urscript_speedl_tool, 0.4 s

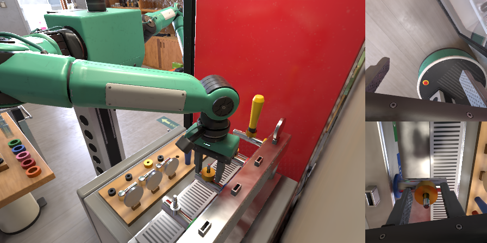R 62 383 353, -1 100 -1, -84 -1 54, 44. L 54 599 1248, 0 100 -1, 2 -1 -100, 110. Base. Camera 1431, 0 55 84, 100 1 0

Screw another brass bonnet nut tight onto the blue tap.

speedl(in_tool([-0.001, 0.000, 0.000, 0.00, 0.00, -2.08]), a=5) # right
rq_move(153) # right
speedl(in_tool([0.000, 0.000, 0.000, 0.00, 0.00, 0.00]), a=5) # left
rq_move(0) # left
set_base([0.000, 0.000, 0.000])
